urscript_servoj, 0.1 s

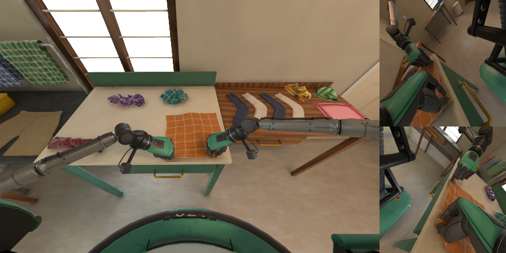R joints 84 54 -116 108 108 -33 -55, 368 -110 862, 1 0 -100, 0 100 0, 0, tips 16 38 121, 17 56 122, 6 43 67, -9 40 60, -21 40 54. L joints 30 57 -55 120 74 -53 -46, 343 99 879, 14 -1 -99, 1 100 -1, 0, tips 15 -41 123, 16 -56 124, 6 -45 64, -10 -43 57, -22 -42 51. Torso joints 340. Base. Head 0 48. Camera 95 0 1393, 64 0 -77, 0 -100 0
servoj([1.4690, 0.9431, -2.0207, 1.8812, 1.8799, -0.5756, -0.9643]) # right
rq_move(255) # right
set_thumb([0.016, 0.038, 0.121]) # right
set_index([0.017, 0.056, 0.122]) # right
set_middle([0.006, 0.043, 0.067]) # right
set_ring([-0.009, 0.040, 0.060]) # right
set_little([-0.021, 0.040, 0.054]) # right
servoj([0.5225, 0.9976, -0.9672, 2.0916, 1.2847, -0.9250, -0.8100]) # left
rq_move(255) # left
set_thumb([0.015, -0.041, 0.123]) # left
set_index([0.016, -0.056, 0.124]) # left
set_middle([0.006, -0.045, 0.064]) # left
set_ring([-0.010, -0.043, 0.057]) # left
set_little([-0.022, -0.042, 0.051]) # left
set_torso([0.340])
set_base([0.000, 0.000, 0.0000])
set_head([0.0010, 0.8393])

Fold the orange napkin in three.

servoj([1.4643, 0.9322, -2.0218, 1.8738, 1.8764, -0.5708, -0.9603]) # right
set_thumb([0.015, 0.036, 0.122]) # right
set_index([0.016, 0.057, 0.123]) # right
set_middle([0.006, 0.043, 0.064]) # right
set_ring([-0.010, 0.040, 0.058]) # right
set_little([-0.021, 0.040, 0.052]) # right
servoj([0.5231, 0.9974, -0.9667, 2.0896, 1.2865, -0.9258, -0.8115]) # left
set_thumb([0.016, -0.044, 0.122]) # left
set_index([0.017, -0.053, 0.123]) # left
set_middle([0.006, -0.045, 0.063]) # left
set_ring([-0.011, -0.043, 0.057]) # left
set_little([-0.021, -0.041, 0.051]) # left
